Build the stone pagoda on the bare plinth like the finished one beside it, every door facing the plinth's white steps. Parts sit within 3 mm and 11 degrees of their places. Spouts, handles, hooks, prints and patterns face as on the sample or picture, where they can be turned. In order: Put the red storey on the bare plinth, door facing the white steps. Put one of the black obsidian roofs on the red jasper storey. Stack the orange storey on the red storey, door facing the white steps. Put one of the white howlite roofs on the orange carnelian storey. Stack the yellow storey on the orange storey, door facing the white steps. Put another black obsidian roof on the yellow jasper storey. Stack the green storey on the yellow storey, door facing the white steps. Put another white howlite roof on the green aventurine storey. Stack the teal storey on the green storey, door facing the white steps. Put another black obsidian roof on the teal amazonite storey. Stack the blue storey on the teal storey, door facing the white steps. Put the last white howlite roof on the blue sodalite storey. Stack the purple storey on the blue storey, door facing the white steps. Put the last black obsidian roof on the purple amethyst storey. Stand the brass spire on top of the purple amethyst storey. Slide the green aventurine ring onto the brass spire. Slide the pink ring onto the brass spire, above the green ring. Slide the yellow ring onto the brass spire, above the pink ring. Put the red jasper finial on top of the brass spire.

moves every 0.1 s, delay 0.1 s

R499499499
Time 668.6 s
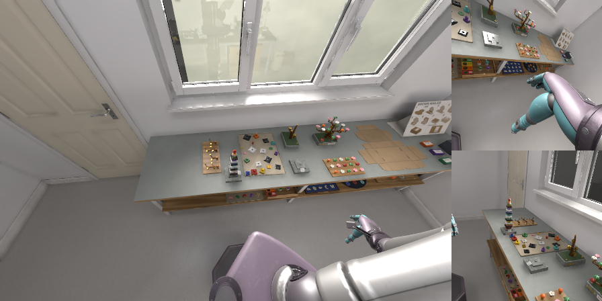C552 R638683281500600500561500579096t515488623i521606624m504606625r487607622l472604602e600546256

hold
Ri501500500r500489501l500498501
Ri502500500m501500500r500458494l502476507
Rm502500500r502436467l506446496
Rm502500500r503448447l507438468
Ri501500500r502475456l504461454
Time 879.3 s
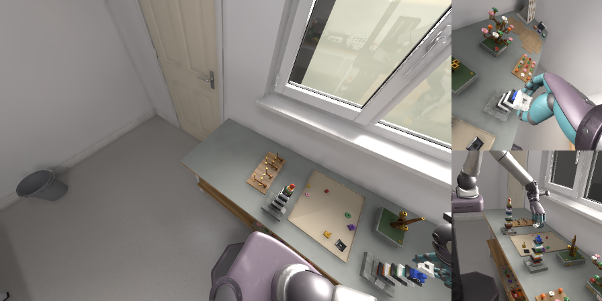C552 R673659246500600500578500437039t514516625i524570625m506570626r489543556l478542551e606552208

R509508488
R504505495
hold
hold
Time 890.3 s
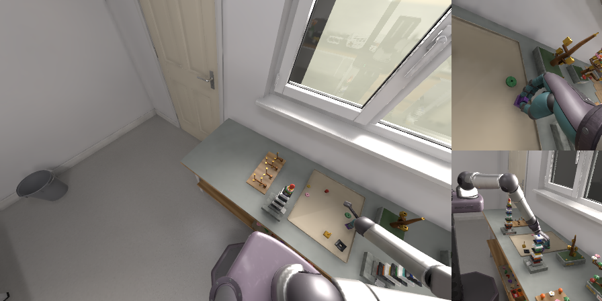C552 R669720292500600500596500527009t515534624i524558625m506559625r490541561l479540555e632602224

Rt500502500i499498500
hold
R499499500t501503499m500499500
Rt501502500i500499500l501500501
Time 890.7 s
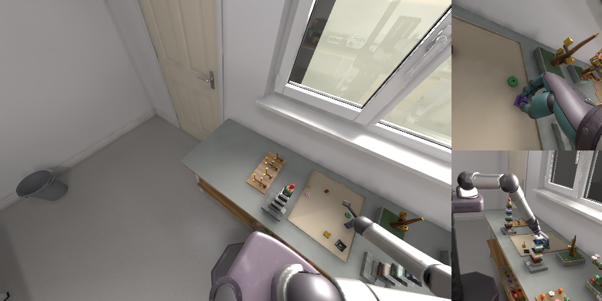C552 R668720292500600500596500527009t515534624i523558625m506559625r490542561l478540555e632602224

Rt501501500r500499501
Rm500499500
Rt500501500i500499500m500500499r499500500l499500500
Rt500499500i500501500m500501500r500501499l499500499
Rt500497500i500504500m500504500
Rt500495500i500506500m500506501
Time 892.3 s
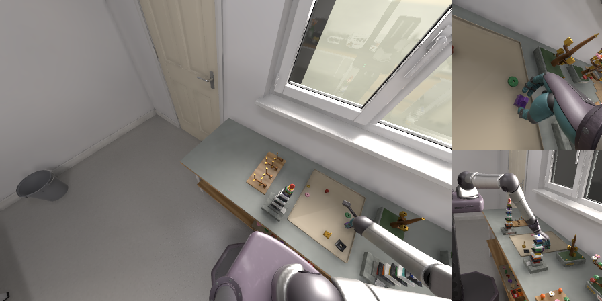C552 R668720292500600500596500527035t515522624i524572625m506572626r490541565l478540558e632602224

R499484499
R500485498
R500489498
hold
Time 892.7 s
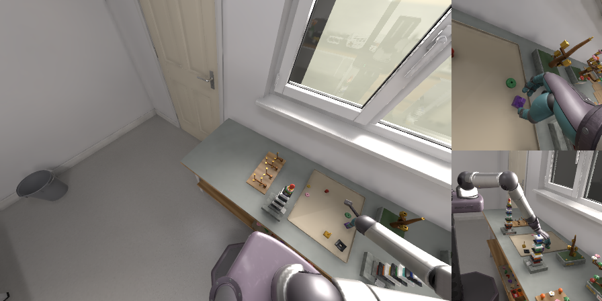C552 R668715292500600500596500527035t515522624i524572625m506572626r490540566l479539559e632598223

R499497499
hold
hold
hold
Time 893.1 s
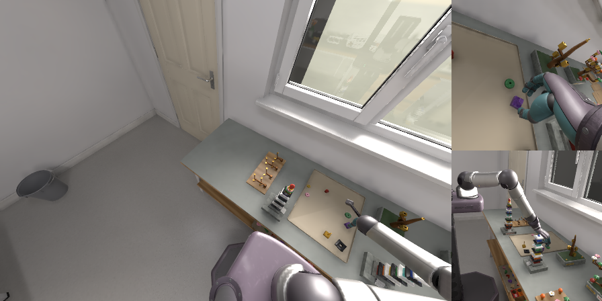C552 R668715292500600500596500527035t515522624i524572625m506572626r490540566l479539559e632597223

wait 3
R500505500
R500511501
R500519501e503521503
R500523501t500505500i500495500m500494500
R500521500
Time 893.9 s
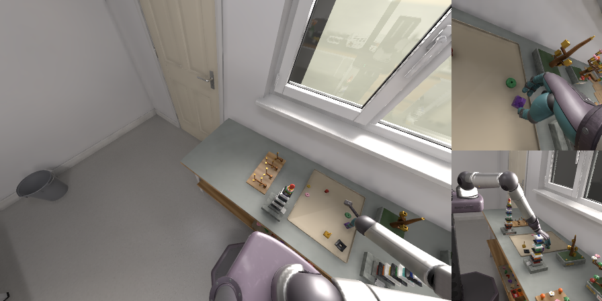C552 R669720292500600500596500527033t515523624i524571625m506571626r490540566l479539559e632602224

R499516500t500505500i500495500m500494499
R499509500t500502500i500495500m500494499
Rt500499500i500495500m500499500
Ri500495500
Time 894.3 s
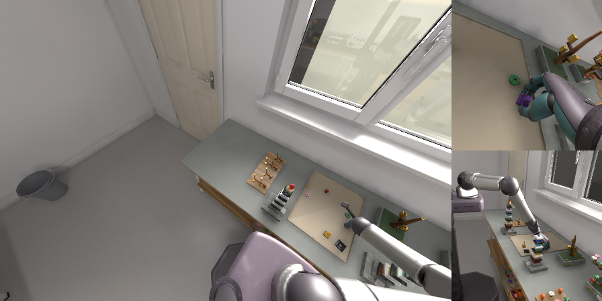C552 R669724292500600500596500527025t515526625i524566625m506565625r490540566l479539559e633606224

Rt501508498i499498499m500498499
Rt502517496i499496498m500494497r500500497l500500498
R499498500t502522494i498494498m499491497
R499494500t502519495i499492498m499491497r500500497l501500497
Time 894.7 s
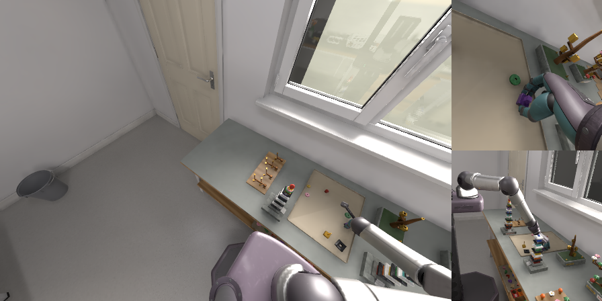C552 R669724292500600500596500527023t515527624i524565625m507565625r490540564l479539558e633606224

R499488500r500500497
R499479500i499490497m500490496r500500497l501501498
R500472499r500500497l500500498e497477496
R500472499e497478497
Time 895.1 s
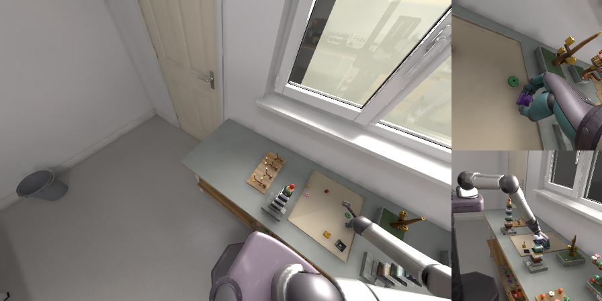C552 R669719292500600500596500527022t515528624i524565625m506565625r490540561l479540555e632601224

R499477500i499491498r500500497l500500498e497482497
R499485500
hold
Rr499501498l500501498
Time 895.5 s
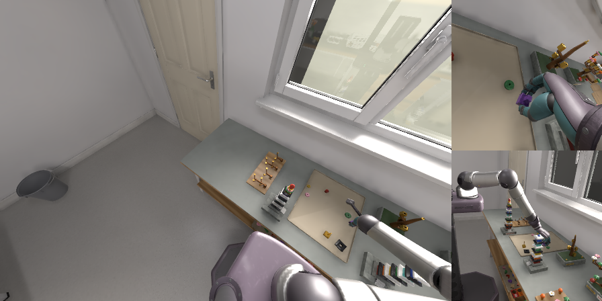C552 R669713292500600500596500527022t515528624i524565626m506565625r491540558l479540553e631596223

hold
hold
R500493498t501518494r500502499l500501499
R500485496
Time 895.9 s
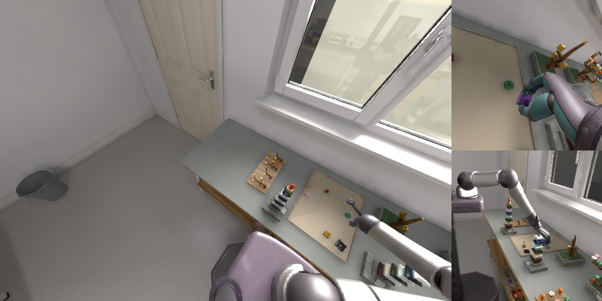C552 R669713292500600500596500527022t515528624i524565626m506565625r490541556l478541551e631596223

R501471489500502500500
R502458480500505500500e489464486
R504446469500515500500e483452482
R506439460500525500500e479449481
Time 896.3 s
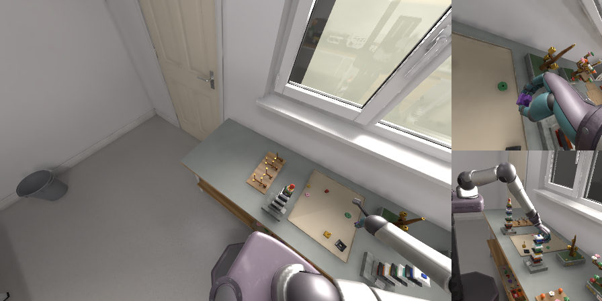C552 R669704289500600500597500524022t515528624i524565626m506565625r490542556l478542551e630589221

R507436453500534500500e475447484
R507436449500538500500e473449485
R507436448500539500500e471452486
R508437447500539500500e470456487
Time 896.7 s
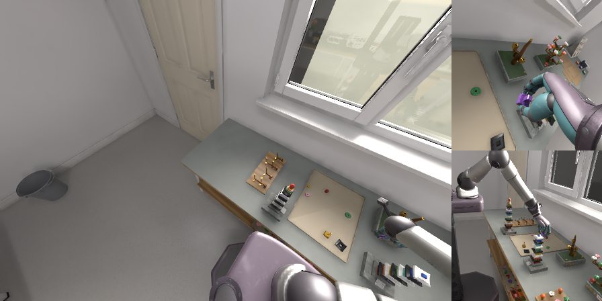C552 R672684274500600501599500488022t515528624i524565626m506565625r490542556l478542551e622573215

R507441447500538500500e470461487
R507446447500536500500
R507456449500529500500
R507466453500520501500
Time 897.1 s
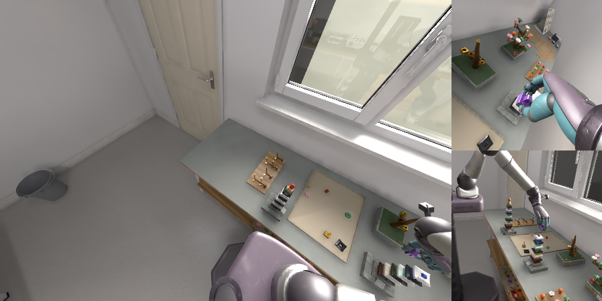C552 R675665257501600501586500449022t515528624i524565626m506565625r490542556l478542551e613559210

R506482459500511501500
R505495467
R503504477500502500500
R502507486
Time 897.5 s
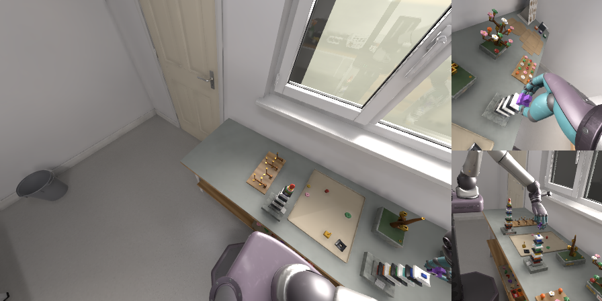C552 R677659244500600501579501438022t515528624i524565626m506565625r490542556l478542551e607554206

R500505493
hold
hold
hold
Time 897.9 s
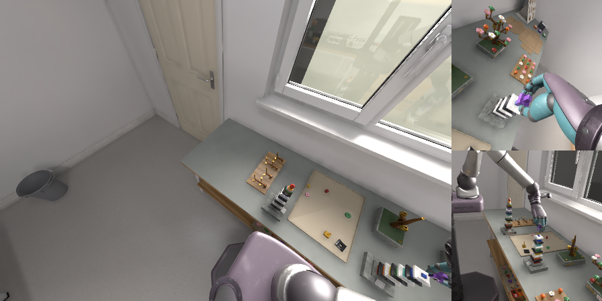C552 R677661242500600501578500438022t515528624i524565626m506565625r490542556l478542551e607555204

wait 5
R499504499
R499509498
R499516497
R500519497
R499517498
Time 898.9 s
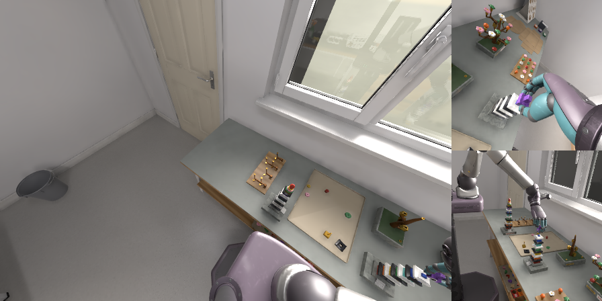C552 R677664241500600501578500438022t515528624i524565626m506565625r490542556l478542551e608557205

R499512499e507509499
R499507499499500499500e505507498
R498505499e504505498
R499504499e503504499
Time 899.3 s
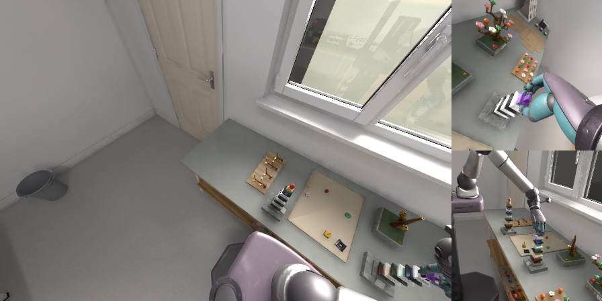C552 R678669241501600501578500438022t515528624i524565626m506565625r490542556l478542551e610560204

R499504500e502503500
R499503500e502502500
Re501501500
hold
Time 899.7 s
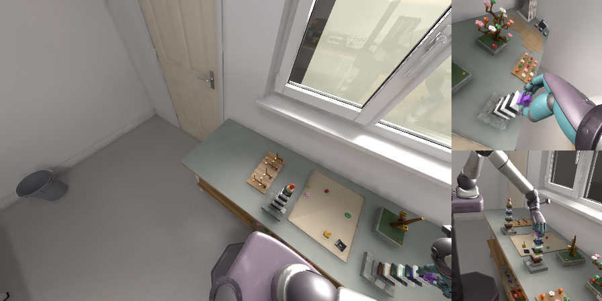C552 R678670241501600500578499438022t515528624i524565626m506565625r490542556l478542551e611560204

hold
Rt501513497i499493498m500493498r500501500
Rt500504499i500498499m500498499
Rt500499500i500501500m500501500r500499500
Rt500497500i500504500m500503500r500499500
Rt500496500i500505500m500505500
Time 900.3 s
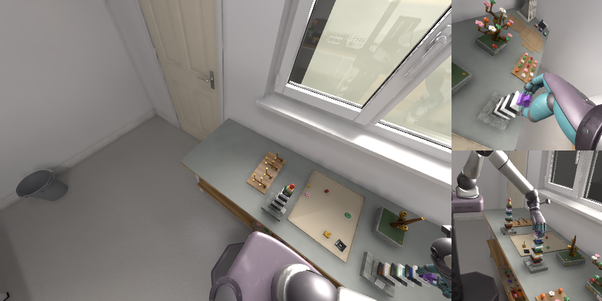C552 R678670241501600500578499438025t514526624i524566625m507566625r490542556l478542551e611560204

Rt500495500i500506500m500506500r500499504l500500503
Rt500497500m500504500l500499503
Ri499502500r500499507l501498506
Rt501500500l500499503
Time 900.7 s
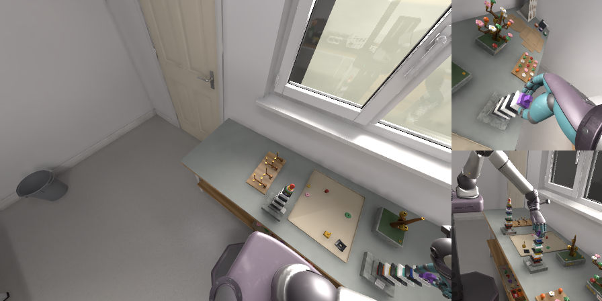C552 R678670241501600500578499438035t514522624i524571625m507571625r490541559l478541553e611561204

Rr500500504l500500503
Rl500500502
R499498500i500499500r500500502
R499497500
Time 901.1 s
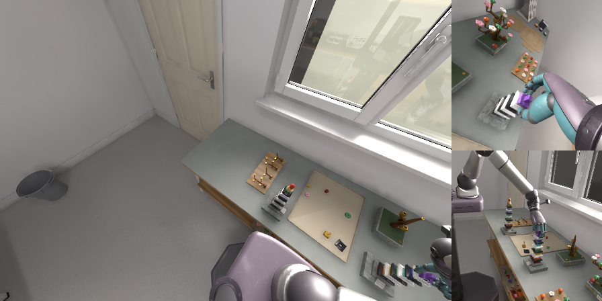C552 R678670241501600500578499438035t515522624i523572625m507572625r490541564l478540558e611561204

R499493500l500500501
R499486500r500500501
R498474500
R497464500500498500500t500494500i500507500m500506500l501499501
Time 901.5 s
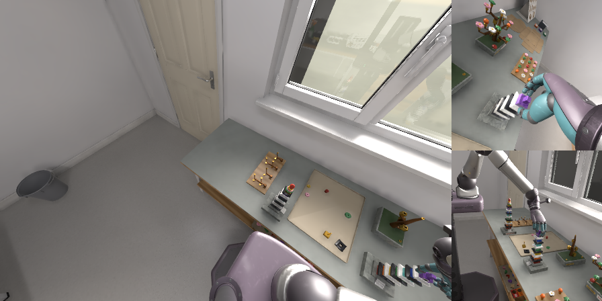C552 R678668241501600500578499438034t515522624i523571625m507572625r490540566l478540559e610560204

R493463505500495500500t500493500m500507500
R486468511500491500500i500506500
R473480523500484500500
R461492534500476500500e481483499
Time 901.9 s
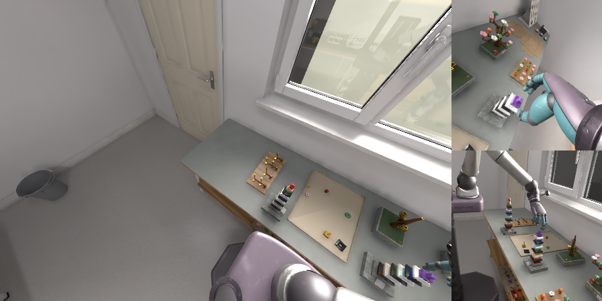C552 R674656244501600500583499445048t515515624i523578625m507578625r490540566l479539560e602551204

R451504543500469500500e485488499
R446515547500464501500e493495499
R447530545500462501500e506506498
R452543541500461501500e521521495
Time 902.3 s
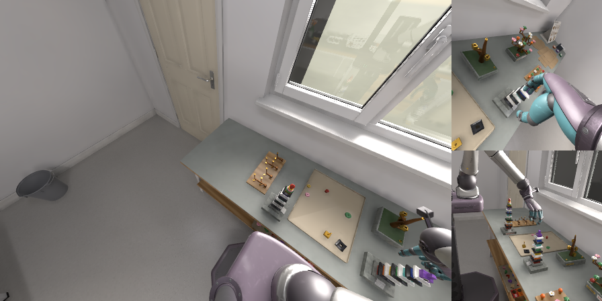C552 R659659258501600500598499478048t515515624i523578625m507579625r490540566l479539560e600548204

R462558532500461501500e534539488
R472567524501461500500e540555482
R483575515501461500500e540567476
R490578508501461500500e535574473
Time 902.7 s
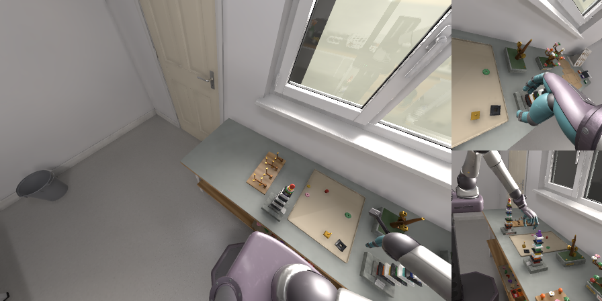C552 R649677267500600500599500516048t515515624i523578625m507579625r490540566l479539560e608558202

R495577503500466500500e528576473
R497574500500472500500e522574477
R498564499500481499500e516566483
R499553499e512555490
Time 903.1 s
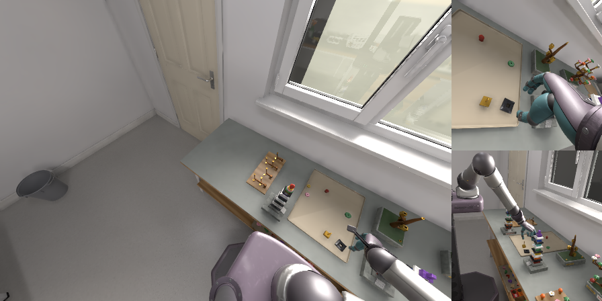C552 R647704268499600500585501553048t515515624i523578625m507579625r490540566l479539560e619586193

R499538500e507543492
R499526500
R500514500500500500500
hold
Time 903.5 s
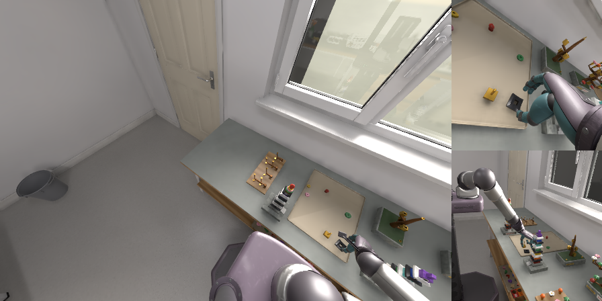C552 R647714268500600500583500556048t515515624i523578625m507579625r490540566l479539560e621598191

hold
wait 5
R499505501
R499511502
R499520502
